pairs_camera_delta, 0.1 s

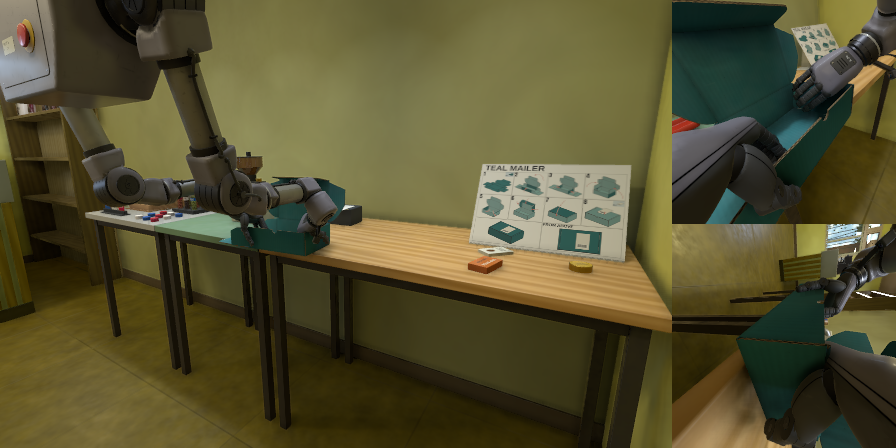R -59 55 1177, 40 49 78, -86 -9 50, 45, tips 16 17 124, 23 76 126, 5 76 125, -13 76 122, -34 76 109. L -271 57 1196, 27 96 -9, -84 18 -50, 23, tips 17 -26 125, 22 -63 125, 5 -63 125, -13 -78 124, -31 -59 109. Base. Camera 1110, -2 -98 -21

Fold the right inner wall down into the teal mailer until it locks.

R: position x=+1 y=+11 z=-3 rotation rx=+2.6 ry=-1.4 rz=-1.0 grip=-16 thumb thumb_x=+1 thumb_y=+17 thumb_z=-3 index index_x=-1 index_y=-10 index_z=-2 middle middle_x=+0 middle_y=-4 middle_z=-1 ring ring_x=+0 ring_y=-6 ring_z=+0 little little_x=+1 little_y=-5 little_z=+0 | L: position x=-8 y=+16 z=-6 rotation rx=-3.0 ry=-0.4 rz=+2.1 grip=-15 thumb thumb_x=-2 thumb_y=-6 thumb_z=-1 index index_x=+0 index_y=+0 index_z=+0 middle middle_x=+0 middle_y=+0 middle_z=+0 ring ring_x=+2 ring_y=+20 ring_z=-3 little little_x=+0 little_y=+0 little_z=+0 | base forward=+0 left=+0 turn_left=+0.0
